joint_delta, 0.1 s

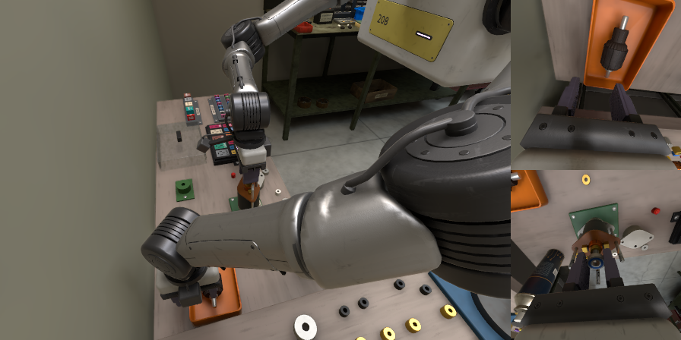R joints 60 11 -88 94 60 -88 83, 429 45 164, 0 0 -100, 0 -100 0, 25. L joints 79 31 -120 68 -86 53 -54, 589 264 102, 0 0 -100, -100 4 0, 50. Torso joints 524. Base. Camera 542 468 591, -21 -69 -69, -96 27 3

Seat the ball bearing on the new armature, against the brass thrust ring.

R497500496495496507499475 L500500500500500500500500
